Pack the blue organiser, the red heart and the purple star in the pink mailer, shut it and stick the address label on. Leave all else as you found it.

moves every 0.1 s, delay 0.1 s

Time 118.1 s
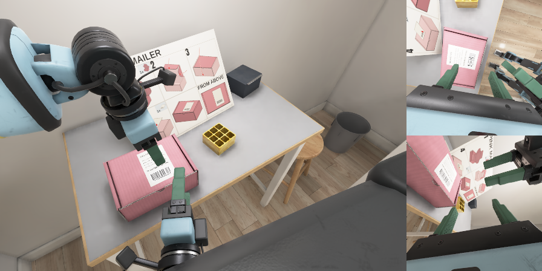C549 R488596300492512599493401512080e558626252 L473586316512599507550501413080e401532269

hold
hold
hold
hold
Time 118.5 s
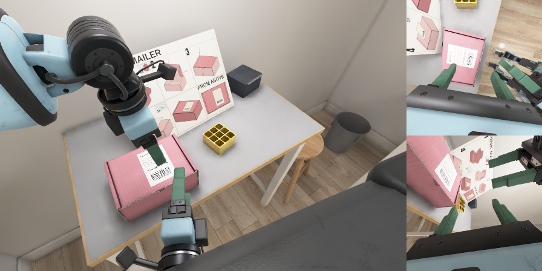C549 R488596300492513599493401512080e559626252 L473586316512599507550501413080e401532269

hold
hold
hold
hold
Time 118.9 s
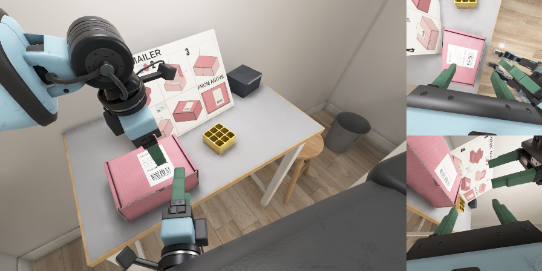C549 R488596300492512599494401512080e558626252 L473586316512599507550500413080e401532269

done
